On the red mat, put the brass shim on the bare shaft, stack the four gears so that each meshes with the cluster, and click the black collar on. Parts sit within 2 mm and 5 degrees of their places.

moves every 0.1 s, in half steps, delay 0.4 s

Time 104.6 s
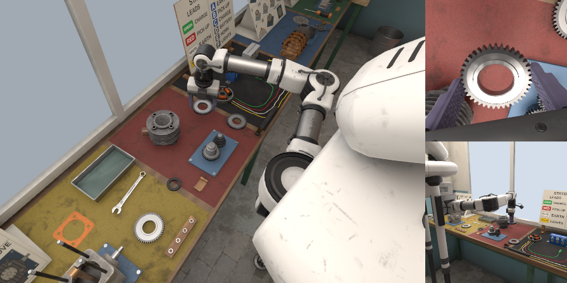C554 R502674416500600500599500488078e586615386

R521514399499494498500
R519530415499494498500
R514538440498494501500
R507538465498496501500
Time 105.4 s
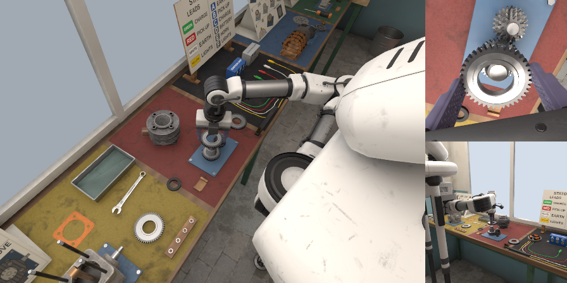C554 R510674378500600500600500497078e600612377

hold
R501500502
R501504502
R500510503
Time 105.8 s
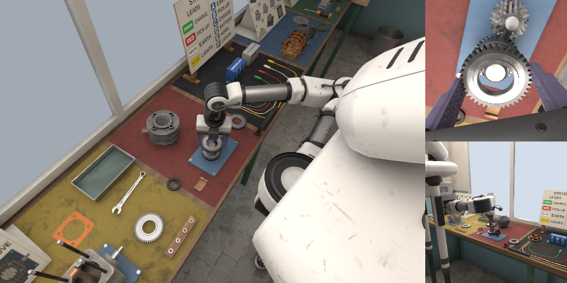C554 R510677377500600500600500497078e601614377

R498514501
R500516500
R502516499
R500518500
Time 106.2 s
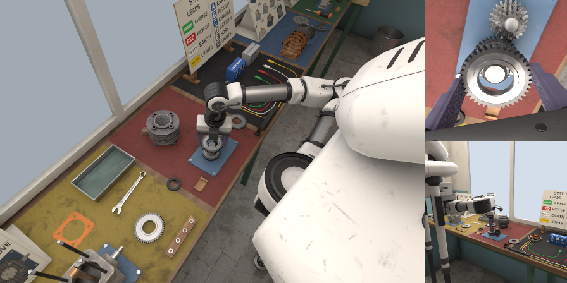C554 R510678377500600500600500497078e601614377

R500524500
R500530500
R500532500
R501526502
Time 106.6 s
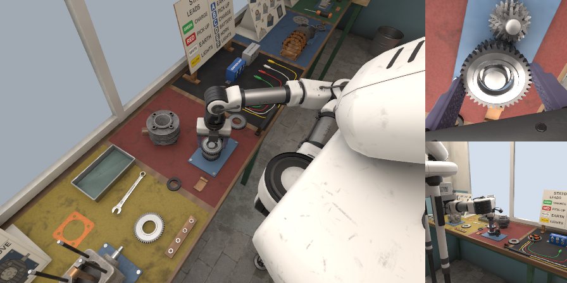C554 R510681377500600500600500497078e601615377

R501518502
R501510502
hold
hold
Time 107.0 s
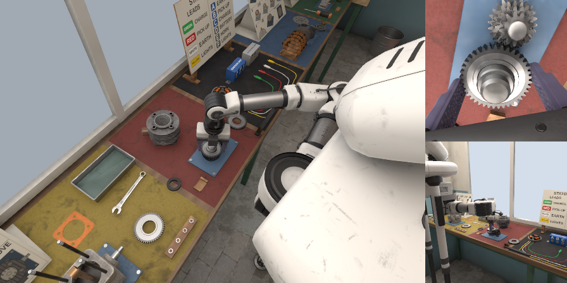C554 R510688377500600500600500497078e600618378

hold
R502500499500500500532
hold
hold
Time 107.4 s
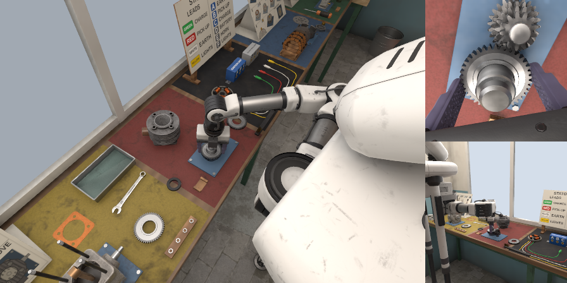C554 R510690377500600500600500497078e600620378

hold
hold
hold
R500486503500502500500
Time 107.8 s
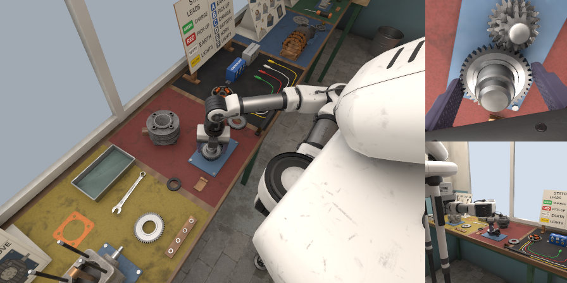C554 R510690377499600500600501497089e601620378

R501462504500504500500
R505442514500510500500
R510438526500518500500
R521446545500518500500
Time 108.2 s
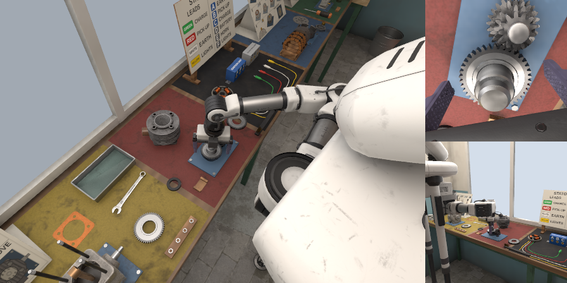C554 R510690377500600500600500497110e601620378

R535460568500506500500
R550478584500496500500
R556496592
R560514591502496499500
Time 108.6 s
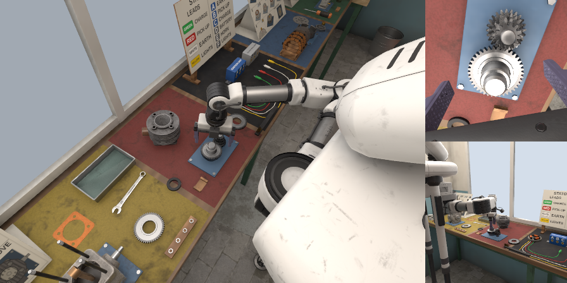C554 R512678381500600500599500488110e602615376

R562526589502496499500
R560536583
R556546579502496499500
R548552567
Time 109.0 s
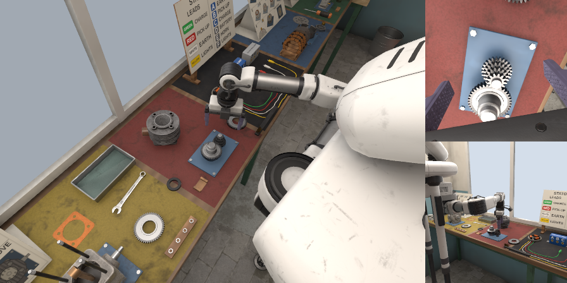C554 R522675398499600499599501489110e608614371

R539554554
R526552536
R514546519
R505532509
